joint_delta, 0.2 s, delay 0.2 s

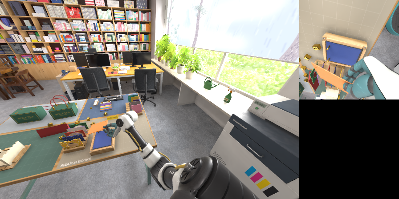R joints 21 13 103 43 -83 160, 593 -190 184, 81 58 -8, -16 8 -98, 0, tips 15 39 124, 24 53 126, 6 53 125, -10 41 61, -22 40 55. Torso joints 428. Base. Head -46 32. Camera 57 -62 712, 59 -61 -54, -72 -70 0

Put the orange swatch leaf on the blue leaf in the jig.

R500498500497499500500t501507498i500497499m500498499r500500500l500500500 B500501499 E501500
